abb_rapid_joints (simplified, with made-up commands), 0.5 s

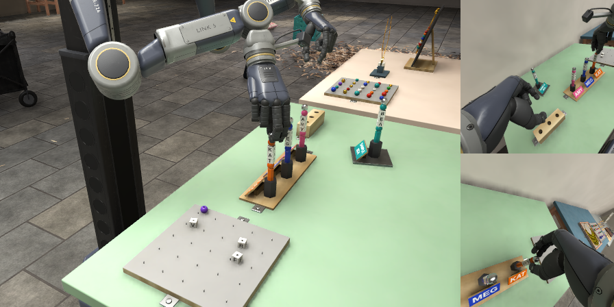R joints 14 40 -63 84 -3 -104 88, 522 -111 147, 0 0 -100, 69 -72 0, 20, tips 14 29 125, 24 64 126, 6 64 125, -10 40 66, -22 39 59. L joints 68 24 -35 95 62 -92 -30, 451 303 204, 1 -41 -91, -93 33 -15, 18, tips 15 -23 124, 15 -71 126, 6 -43 74, -10 -40 66, -21 -39 59. Torso joints 704. Base. Camera 824 -792 487, -45 76 -47, 86 51 0
T_ROB_R: MoveAbsJ [14.2,39.8,-62.8,84.0,-2.6,-103.7,88.0], v10, fine, tool0;
T_ROB_R: g_MoveTo 20.1;
T_ROB_R: Set_thumb [14.4,29.2,124.6];
T_ROB_R: Set_index [24.0,64.2,125.7];
T_ROB_R: Set_middle [6.4,64.4,125.4];
T_ROB_R: Set_ring [-9.8,40.3,65.6];
T_ROB_R: Set_little [-21.5,39.0,59.5];
T_ROB_L: MoveAbsJ [67.6,24.0,-35.2,94.8,62.0,-91.9,-30.4], v10, fine, tool0;
T_ROB_L: g_MoveTo 18.5;
T_ROB_L: Set_thumb [15.2,-23.4,124.2];
T_ROB_L: Set_index [15.3,-70.5,125.6];
T_ROB_L: Set_middle [6.3,-43.2,74.1];
T_ROB_L: Set_ring [-9.8,-40.0,66.2];
T_ROB_L: Set_little [-21.1,-38.8,59.5];
Set_torso [703.8];
Set_base [0.0,0.0,0.0];

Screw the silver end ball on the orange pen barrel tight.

T_ROB_R: MoveAbsJ [40.2,37.6,-76.6,96.2,14.0,-74.4,40.3], v300, fine, tool0;
T_ROB_R: Set_thumb [14.2,29.6,124.6];
T_ROB_R: Set_index [24.0,65.0,125.7];
T_ROB_R: Set_ring [-9.8,39.8,65.7];
T_ROB_R: Set_little [-21.3,39.1,58.8];
T_ROB_L: MoveAbsJ [67.5,24.0,-35.2,94.7,61.9,-91.8,-30.4], v10, fine, tool0;
T_ROB_L: g_MoveTo 18.1;
T_ROB_L: Set_thumb [15.1,-23.0,124.1];
T_ROB_L: Set_index [14.9,-69.9,124.8];
T_ROB_L: Set_middle [6.3,-43.3,74.3];
T_ROB_L: Set_ring [-9.9,-40.0,65.9];
T_ROB_L: Set_little [-20.8,-38.8,59.5];
Set_base [0.1,0.0,0.0];
